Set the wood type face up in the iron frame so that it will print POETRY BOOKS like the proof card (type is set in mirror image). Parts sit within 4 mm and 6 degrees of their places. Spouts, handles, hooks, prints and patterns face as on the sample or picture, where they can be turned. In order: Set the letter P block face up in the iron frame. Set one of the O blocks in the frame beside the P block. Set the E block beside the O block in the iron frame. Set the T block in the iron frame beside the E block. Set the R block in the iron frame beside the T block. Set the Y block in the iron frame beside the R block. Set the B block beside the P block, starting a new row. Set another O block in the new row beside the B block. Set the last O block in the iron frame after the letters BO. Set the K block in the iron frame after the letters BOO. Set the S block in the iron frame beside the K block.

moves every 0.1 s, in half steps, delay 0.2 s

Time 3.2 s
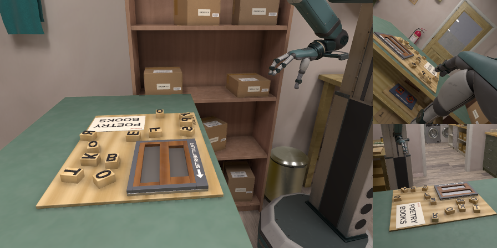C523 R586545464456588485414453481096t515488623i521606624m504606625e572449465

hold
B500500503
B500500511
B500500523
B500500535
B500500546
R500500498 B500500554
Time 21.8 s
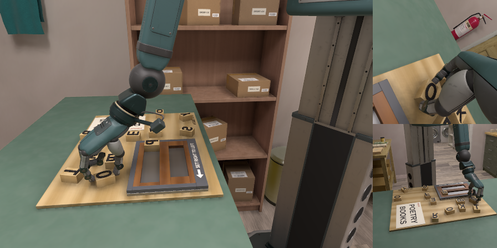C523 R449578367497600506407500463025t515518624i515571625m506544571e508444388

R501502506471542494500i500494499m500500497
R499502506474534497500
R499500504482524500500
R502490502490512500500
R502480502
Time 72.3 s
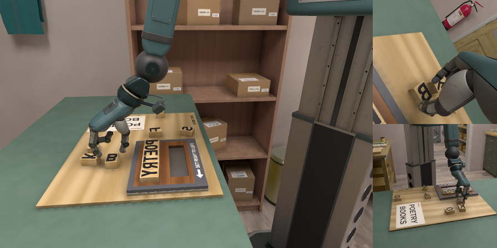C523 R449575386494599515407500462025t515519625i515573626m506543574e506439397

R500516500t500505500i500493500
R500510500t500505500i500493500
R500504500498502500500t500505500i500493500
R500502500493512496500t500504499i500495499
R500502502483524495500t500506499i501494498m500500497
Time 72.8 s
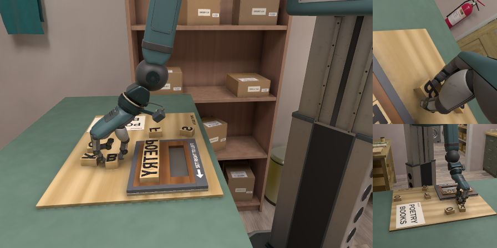C523 R449578386494599515407500463017t515523625i515566626m506543574e506442397

R499502506475536493500
R499502506471544494500m500500497
R501502506468546496500t502506499m500500497
R501502506465546499500
R501502506465546503500m500500497
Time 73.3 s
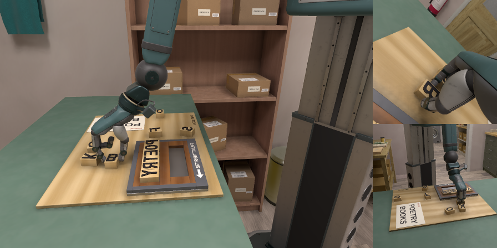C523 R449579386500600492400500496016t514523625i515565626m506544570e505443399

R503504507464546505500
R505504507464544509500
R505504507461542513500
R507506505460542519500
R507506505459538521500
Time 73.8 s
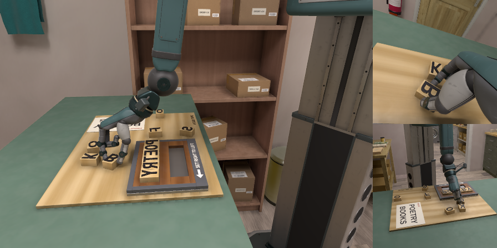C523 R449579387484591461408500538016t515524625i515565626m507544567e505447401

R505506505466528520500
R504506503475518515500
R502504502486510509500
hold
hold
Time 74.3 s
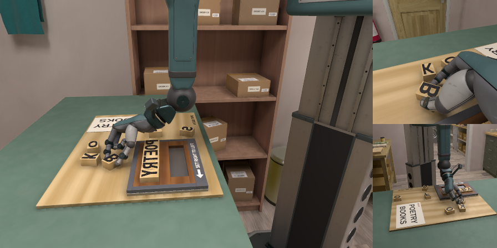C523 R450579387460573445419500559016t516524625i515565626m507544567e505455402

Rt499504499i500496499m500500499
R500502500t500501500i500499500
R500500500t500499500i500501500m500500501
R500496500t500497500i500503500m500500501
R500488500t500495500i500505500
R500478500t500485500i500518500m500500502
R498466500504498501500t500488500m500499504
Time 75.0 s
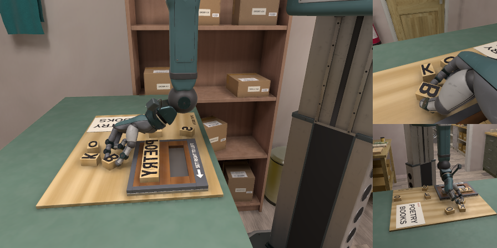C523 R450578387460573445419500559021t516520625i515568626m507544567e505454402

R500464500508494500500m500500505
R498470498518486501500m500500504
R497480495532476502500
R498486491545464501500t499500500
R498486489555456503500m500500501
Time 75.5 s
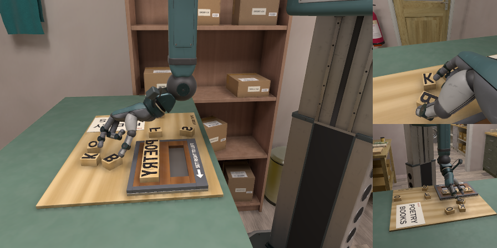C523 R450571387465580452413491549040t516509625i515584626m507543573e505445402

R498488489558452503500
R500492490560450504500
R498496489560448504500
R500500490560448504500
R500502490560446506500
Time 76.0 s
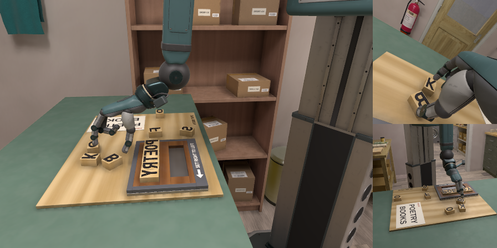C523 R450569386476596488403476496040t515509625i515584626m507543574e506439399

R502506490558446505500
R504508491556448505500
R504510491552450506500
R504510493542458504500
R503508496534468505500
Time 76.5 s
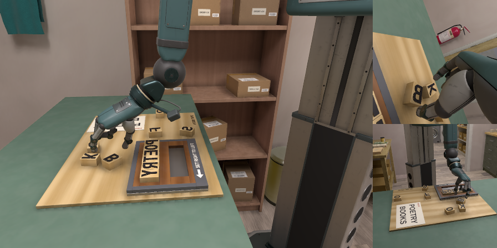C523 R450571385467591526421489440040t515509625i515584626m507543574e506438395

R502506498522478502500
R502504498514488501500
R500502498506494501500
hold
hold
